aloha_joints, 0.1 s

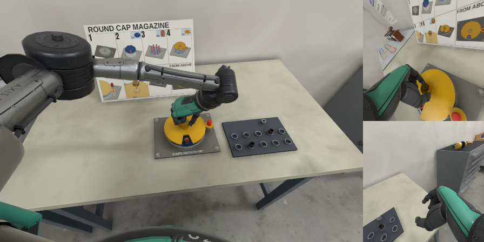R joints 33 104 -62 116 16 -7 135, 455 -405 148, 41 57 -71, 81 -58 1, 25, tips 15 19 124, 15 75 126, 6 43 74, -10 40 66, -21 39 59. L joints 85 19 -103 90 68 -110 156, 452 96 79, 0 1 -100, -12 -99 -1, 13, tips 16 -27 124, 15 -66 125, 7 -44 68, -10 -40 61, -21 -40 55. Torso joints 341. Base. Head 13 49. Camera 93 18 532, 61 15 -78, 23 -97 -1
[1.483, 0.323, -1.790, 1.569, 1.182, -1.916, 2.717, 0.13, 0.016, -0.027, 0.124, 0.015, -0.066, 0.125, 0.007, -0.044, 0.068, -0.010, -0.040, 0.061, -0.021, -0.040, 0.055, 0.585, 1.824, -1.085, 2.025, 0.283, -0.121, 2.360, 0.26, 0.015, 0.019, 0.124, 0.015, 0.075, 0.126, 0.006, 0.043, 0.074, -0.010, 0.040, 0.066, -0.021, 0.039, 0.059, 0.341, 0.000, 0.000, 0.000, 0.235, 0.848]

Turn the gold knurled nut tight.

[1.526, 0.392, -1.846, 1.719, 1.067, -1.814, 2.510, 0.00, 0.017, -0.045, 0.119, 0.018, -0.047, 0.120, 0.007, -0.044, 0.065, -0.010, -0.041, 0.058, -0.021, -0.040, 0.053, 0.584, 1.825, -1.084, 2.026, 0.284, -0.121, 2.360, 0.26, 0.015, 0.019, 0.124, 0.015, 0.074, 0.126, 0.006, 0.043, 0.074, -0.010, 0.040, 0.065, -0.021, 0.039, 0.059, 0.340, 0.000, 0.000, 0.000, 0.235, 0.848]
